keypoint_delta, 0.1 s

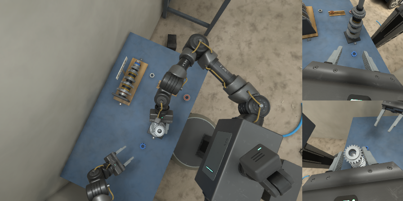R 43 938 -52, -5 64 -76, -100 0 7, 57. L -131 1023 -181, 62 64 45, 59 0 -81, 62. Camera 1231, 0 99 11, 100 0 0

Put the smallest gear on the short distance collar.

R500514500485500501515500499 L500500500500500500500500500
